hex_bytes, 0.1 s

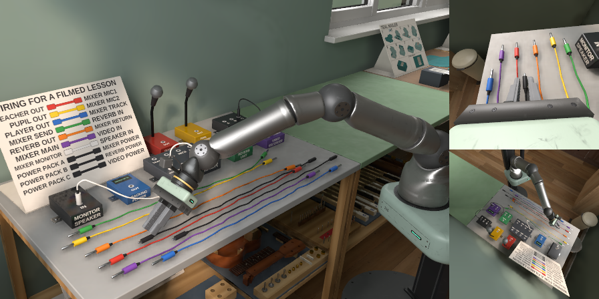R -159 652 904, -55 65 -53, -69 0 72, 16. Base. Camera 687, 1 43 90, 100 -3 0

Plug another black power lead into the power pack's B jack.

7EA80382F800800800E07800800800
